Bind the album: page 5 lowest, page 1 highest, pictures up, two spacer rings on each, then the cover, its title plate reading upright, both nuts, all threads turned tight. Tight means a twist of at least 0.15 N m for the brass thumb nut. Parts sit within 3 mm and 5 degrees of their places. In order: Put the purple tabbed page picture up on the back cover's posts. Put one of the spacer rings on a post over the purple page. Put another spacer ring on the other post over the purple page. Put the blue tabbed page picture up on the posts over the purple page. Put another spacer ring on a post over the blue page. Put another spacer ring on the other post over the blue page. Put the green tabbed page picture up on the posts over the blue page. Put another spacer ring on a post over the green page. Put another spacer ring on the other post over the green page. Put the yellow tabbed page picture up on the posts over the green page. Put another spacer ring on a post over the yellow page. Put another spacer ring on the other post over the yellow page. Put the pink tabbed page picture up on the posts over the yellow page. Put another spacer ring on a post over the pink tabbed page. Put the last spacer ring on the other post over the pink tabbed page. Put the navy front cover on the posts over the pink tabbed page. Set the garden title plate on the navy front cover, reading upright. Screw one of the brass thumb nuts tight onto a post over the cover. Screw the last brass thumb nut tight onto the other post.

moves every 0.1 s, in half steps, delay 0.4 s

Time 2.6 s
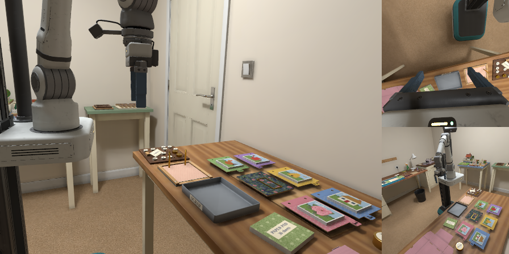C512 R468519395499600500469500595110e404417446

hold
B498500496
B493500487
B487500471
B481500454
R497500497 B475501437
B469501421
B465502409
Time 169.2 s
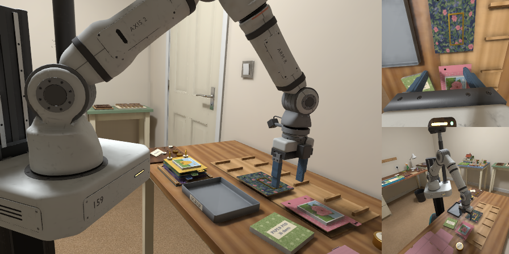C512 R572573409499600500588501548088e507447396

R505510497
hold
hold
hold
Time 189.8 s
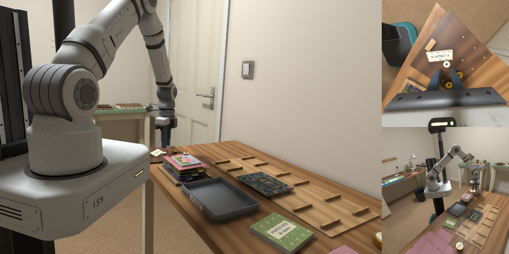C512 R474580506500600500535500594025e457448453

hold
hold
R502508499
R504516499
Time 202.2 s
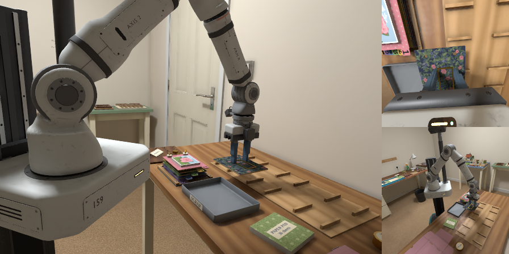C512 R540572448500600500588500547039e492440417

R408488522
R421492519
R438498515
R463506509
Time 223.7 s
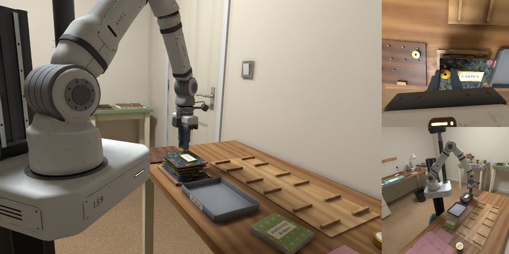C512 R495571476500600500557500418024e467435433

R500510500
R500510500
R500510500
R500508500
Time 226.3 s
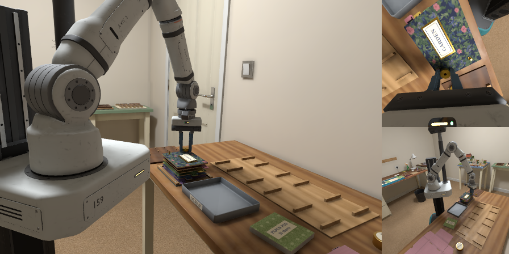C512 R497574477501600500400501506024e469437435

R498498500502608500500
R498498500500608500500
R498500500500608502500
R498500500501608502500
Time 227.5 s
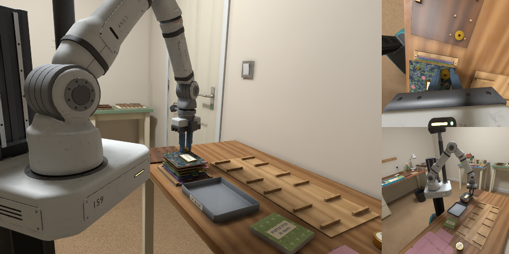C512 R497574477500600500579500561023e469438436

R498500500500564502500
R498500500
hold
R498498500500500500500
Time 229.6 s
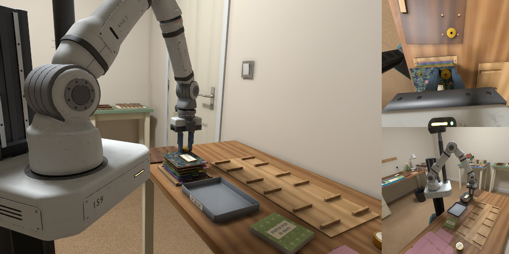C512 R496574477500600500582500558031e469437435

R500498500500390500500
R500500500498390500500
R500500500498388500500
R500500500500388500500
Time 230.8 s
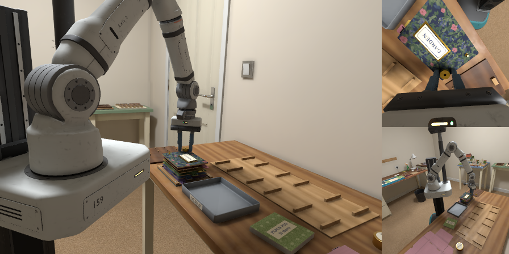C512 R497574477500600500400500504031e469438435

R500500500500390500500
R498500500500390498500
R500500500500388498500
R500500500500388500500
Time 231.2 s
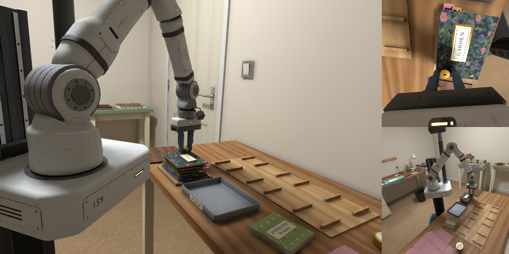C512 R497574477500600500430500429031e469437435

R500500500498390500500
R500500500500398500500
R500500500500434500500
hold
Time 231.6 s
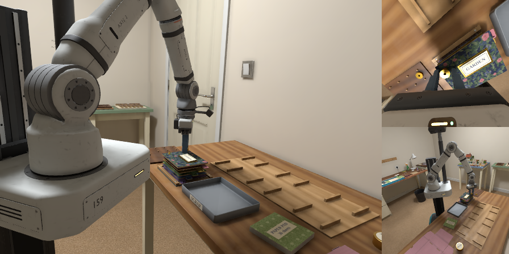C512 R496574477500600500505500400031e469437435

hold
hold
R500498500500500500485
hold
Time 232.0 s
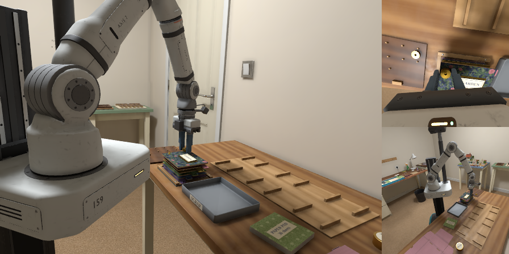C512 R497574477500600500567500426031e469438435

hold
hold
hold
hold
R500498500500526500500
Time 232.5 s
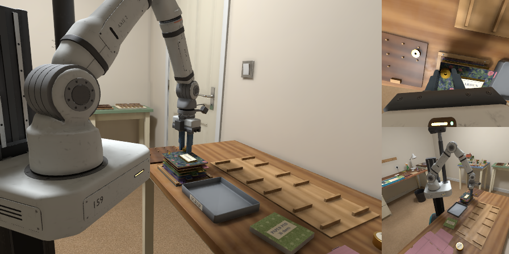C512 R497574477500600500569500427026e469438435

R500498500500570500500
R500500500500600500500
R500498500500608500500
R500498500500610500500
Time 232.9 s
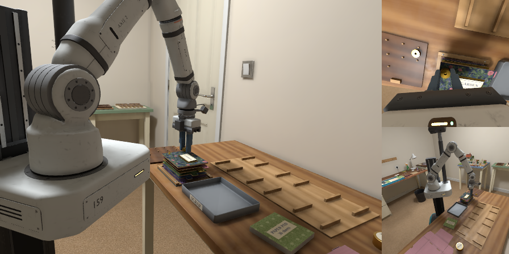C512 R497574477500600500567500426024e469438435

R500498500500612500500
R498500500500612500500
R498500500500610500500
R500498498500610500500
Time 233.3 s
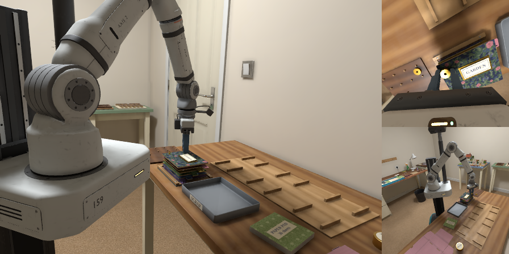C512 R497574477500600500501500400024e469438435

R499498498502612500500
R499500498500612500500
R499500498500610502500
R499500498500610502500
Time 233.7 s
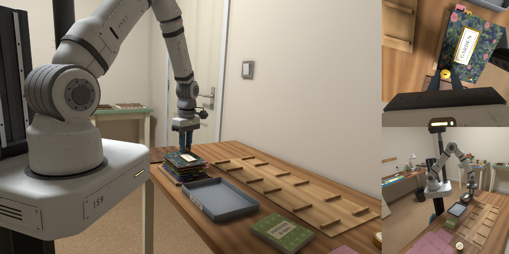C512 R497574477500600500427500432024e469438436

R499500498500612502500
R499500498500612502500
R497500497500610502500
R497500497500610502500
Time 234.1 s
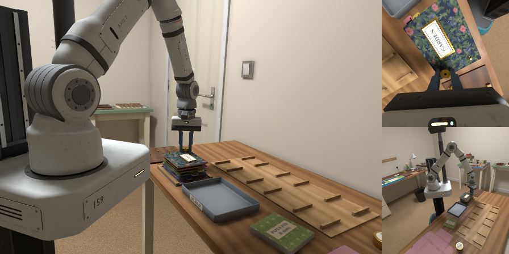C512 R497574477500600500400500507024e469437435

R496500499500612502500
R496500499500612502500
R496500499500610500500
R496500499500610500500
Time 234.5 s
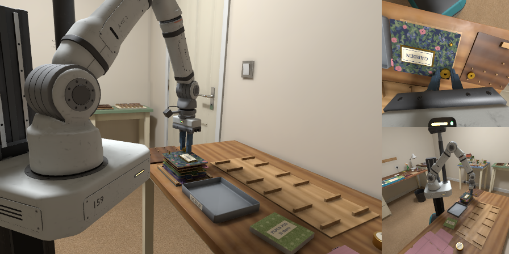C512 R497574477501600500438500578024e469437435

R496500499500612502500
R496500499501612502500
R498500500502610500500
R498500500500610500500
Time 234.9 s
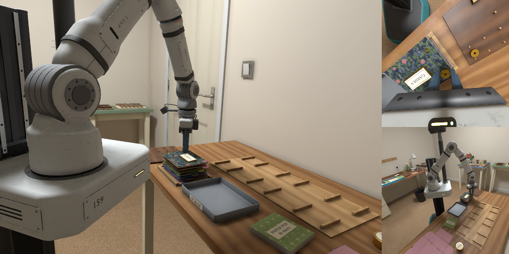C512 R497574477501600500516500599024e469437435

R498500500500612502500
R498500501500612500500
R498498500500610500500
R498498500502586500500
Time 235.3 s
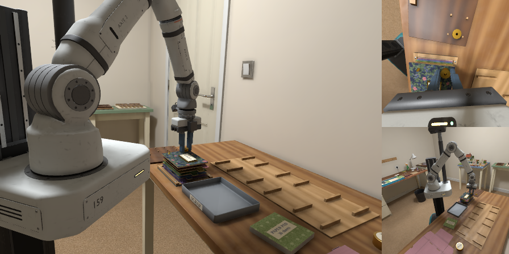C512 R497574477500600500584500555024e469437435

R498498500500542500500
R500498500500512500500
hold
hold
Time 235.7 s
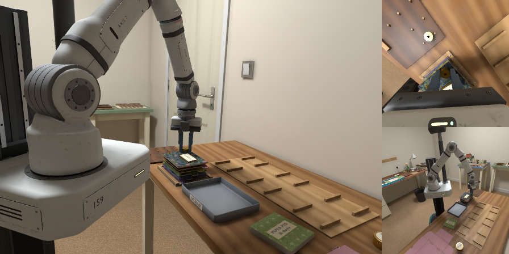C512 R497574477500600500596500472024e469437435

hold
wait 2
R500496500
hold
hold
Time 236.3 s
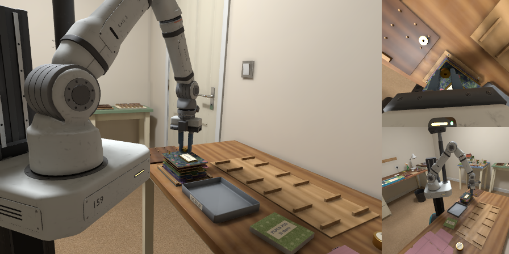C512 R497574477500600500594500467024e469437435

hold
R500498500500500500510
R500498500500500500506
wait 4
R498500500500474500500
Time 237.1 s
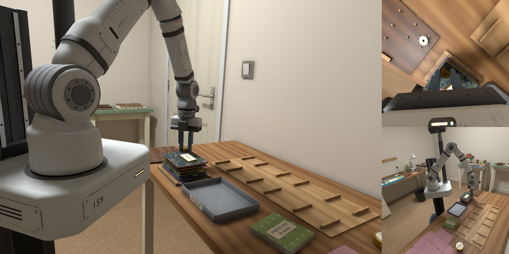C512 R497574477500600500594500467025e469437435

R498500500500430500500
R500500500500400500500
R502500500498392500500
R500500500498390500500
R500500500500388500500
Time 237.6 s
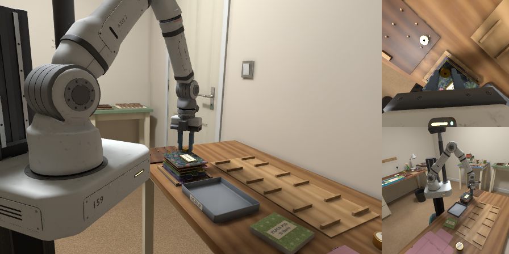C512 R497574477500600500597500474030e469437435

R500500500500388500500
R500500500500390500500
R500500500500390500500
R500500500500388500500
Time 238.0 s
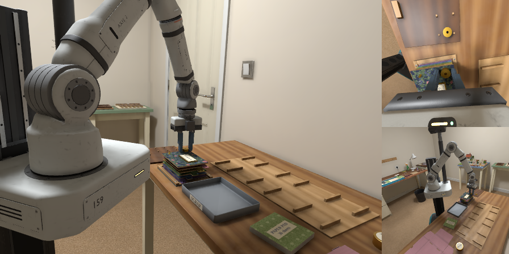C512 R497574477500600500587500549030e469437435

R500498500500388500500
R500498500500390500500
R500500500500390500500
R500500498500388500500
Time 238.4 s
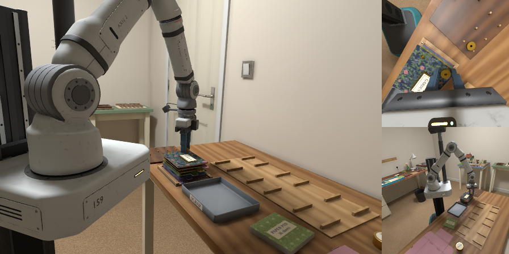C512 R497574477500600500523500597030e469437435

R500500500500388498500
R500500500500390498500
R498500500498390500500
R500500500498388500500
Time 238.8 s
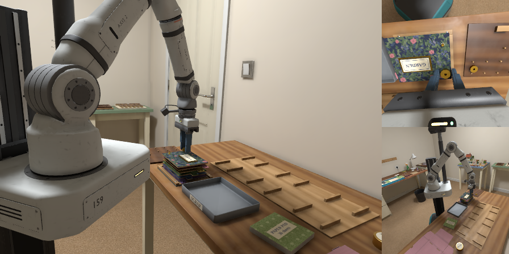C512 R497574477500600500444500583030e469437435

R500500500500388500500
R500500500500390500500
R500498500500390500500
R500498500500388500500
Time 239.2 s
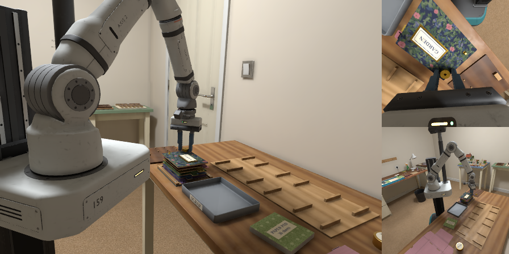C512 R496574477500600500401500514030e469437435

R500500500500388498500
R500500500500390498500
R500500500500390500500
R500500498500390500500
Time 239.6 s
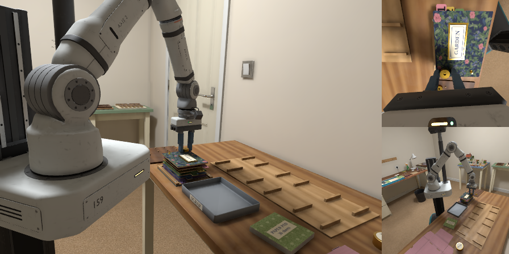C512 R496574477500600500423500437030e469437435

R500500498500388500500
R500498500500388500500
R500498500500414500500
R500500500500458500500
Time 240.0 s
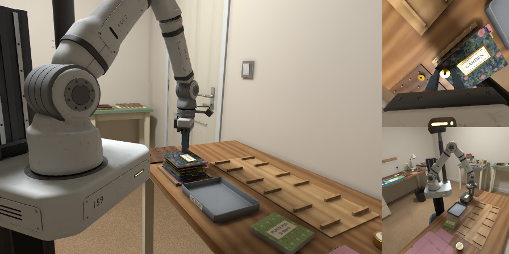C512 R496574477500600500495500400030e469437435

hold
hold
hold
R500500500500500500486
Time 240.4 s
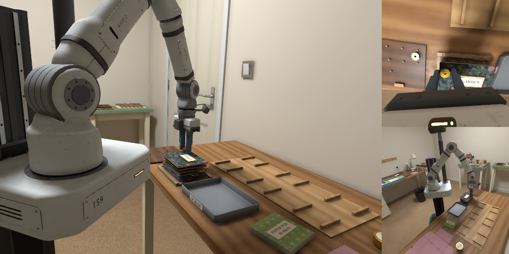C512 R497574477500600500565500424030e469437435

hold
R500502500
hold
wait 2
R500500500500526500500
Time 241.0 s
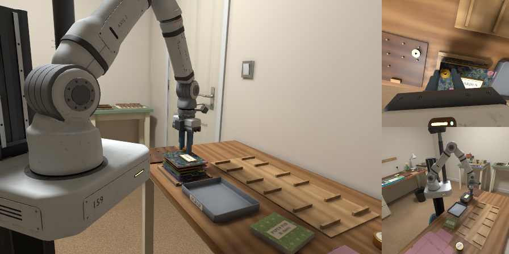C512 R497574477500600500569500427030e469437435

R500500500500570500500
R500500500500600500500
R500500500500608500500
R500500500500610500500
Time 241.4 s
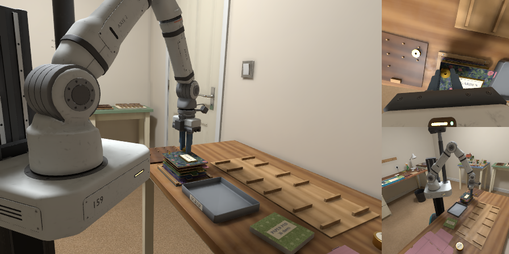C512 R497574477500600500567500426024e469437435

R500500498500612500500
R500500498500612500500
R500500498500612500500
R499500498500612500500
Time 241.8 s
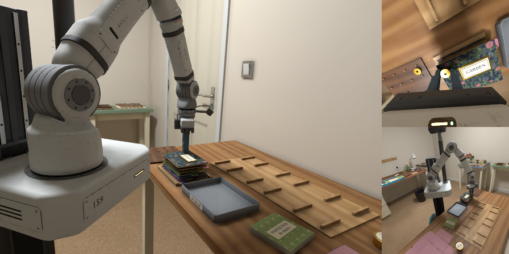C512 R497574477500600500501500400024e469437435

R499500498500610500500
R499500498500610500500
R499500498500612502500
R499500498501612502500
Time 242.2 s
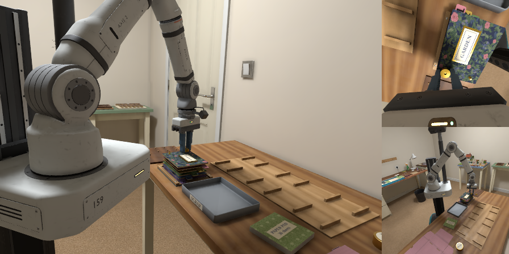C512 R497574477500600500427500432024e469437435

R499500498500612500500
R497500497500612502500
R497500497500610502500
R497500497500610502500
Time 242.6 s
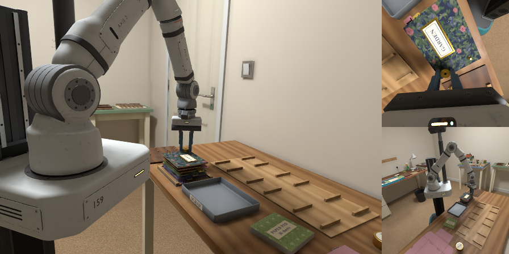C512 R497574477500600500400500508024e469437435

R496500499500612502500
R496500499500612500500
R498500500500612500500
R498500500502610500504
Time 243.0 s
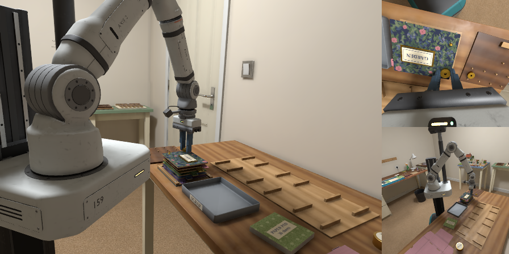C512 R497574477500600500438500579024e469437435

R498500500502610500500
R498500500502612500500
R498500500500612502500
R498500500500610502500
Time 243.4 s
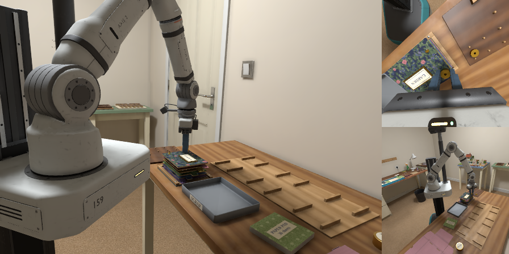C512 R497574477500600500517500599023e469437435

R498500500500610500500
R499500498502612500500
R499500498502612500500
R498500500500586500500
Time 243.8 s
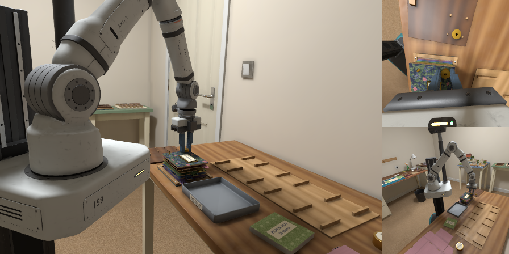C512 R497574477500600500589500546023e469438435

R498500500500542502500
hold
hold
R498498500500500500510
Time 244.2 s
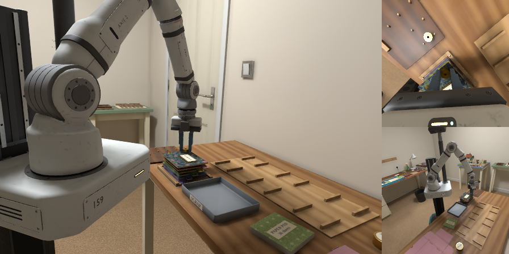C512 R497574477501600500597500477023e469437435

R498498500500500500508
hold
R498500500
R500500500500492500500
R500500500500454500500
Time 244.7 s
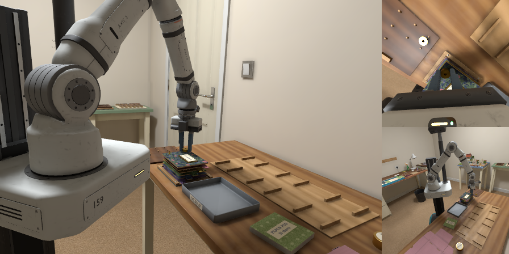C512 R497574477500600500594500467023e469437435

R500500500500412500500
R500500500500394500500
R500500500500390500500
R500500500500388500500
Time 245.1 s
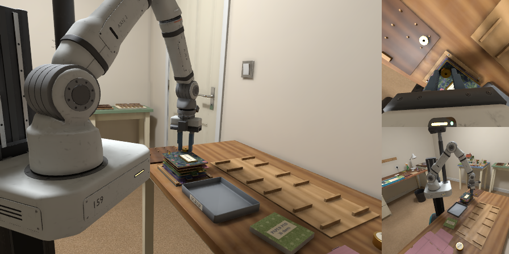C512 R496574477500600500596500473031e469437435

R500500500500388500500
R500498500500390500500
R500498500500390498500
R500500500500388498500
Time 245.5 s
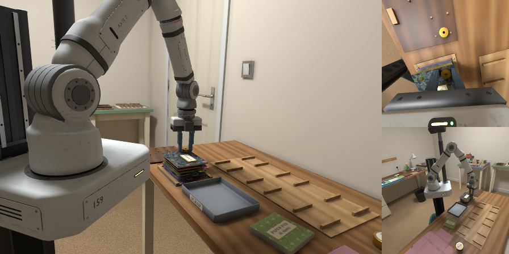C512 R496574477500600500592500539031e469437435

R500500498498388500500
R500500500498390500500
R500500500500390500500
R500500500500388500500
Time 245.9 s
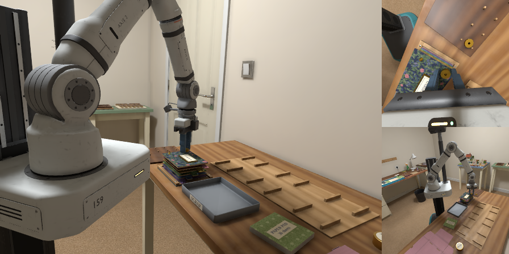C512 R496574477500600500533500594031e469437435

R500500500500388500500
R500500500500390500500
R500500500500390500500
R500500500500388498500
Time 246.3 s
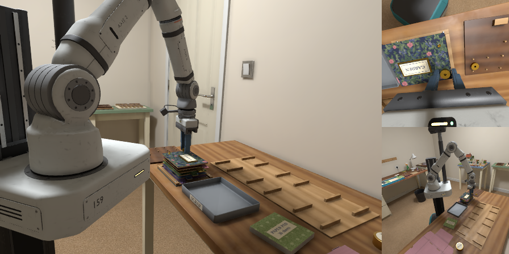C512 R496574477500600500453500588031e469437435

R500498500500388498500
R500498500500390500500
R500500500498390500500
R500500498498388500500
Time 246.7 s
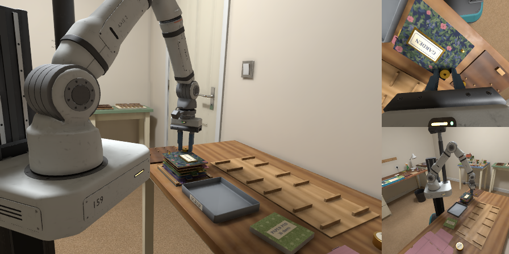C512 R496574477500600500403500525031e469438435

R500500500500388500500
R500500500502390500500
R500500500500390498500
R500498500500388498500
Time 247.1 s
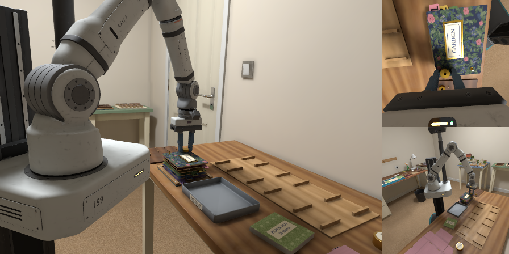C512 R497574477500600500416500445031e469437435

R500498500500388500500
R500500498500390500500
R500500500500398500500
R500500500500434500500
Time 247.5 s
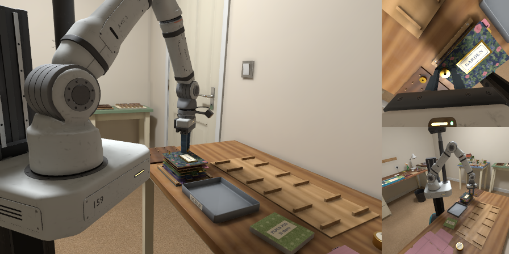C512 R497574477500600500484500401031e469437435

R500500500
hold
hold
R500500500500500500485
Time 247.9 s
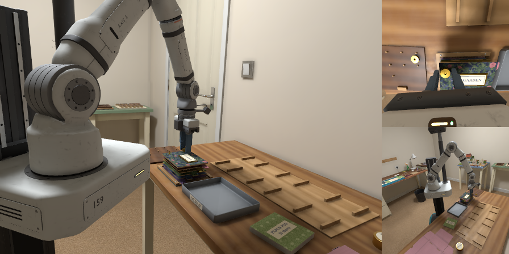C512 R497574477500600500560500420031e469437435

hold
hold
hold
hold
hold
